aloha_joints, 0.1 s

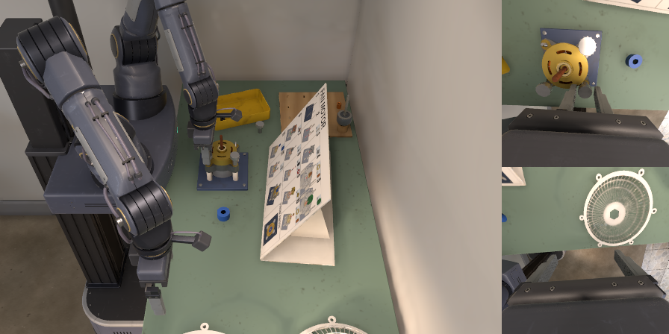R joints 21 1 -37 101 -11 62 -53, 231 -542 256, 0 0 -100, 0 -100 0, 110. L joints -60 47 -12 118 -7 32 54, 275 -58 114, 0 0 -100, -5 -100 0, 33. Torso joints 580. Base. Camera 402 -1026 1086, 0 69 -73, 100 0 0
[-1.047, 0.813, -0.215, 2.057, -0.130, 0.557, 0.949, 0.30, 0.361, 0.019, -0.641, 1.758, -0.199, 1.080, -0.932, 1.00, 0.580, 0.000, 0.000, 0.000]

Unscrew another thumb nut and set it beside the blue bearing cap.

[-0.940, 0.800, -0.089, 2.055, -0.300, 0.576, 0.582, 0.30, 0.360, 0.019, -0.641, 1.758, -0.200, 1.080, -0.931, 1.00, 0.580, 0.000, 0.000, 0.000]
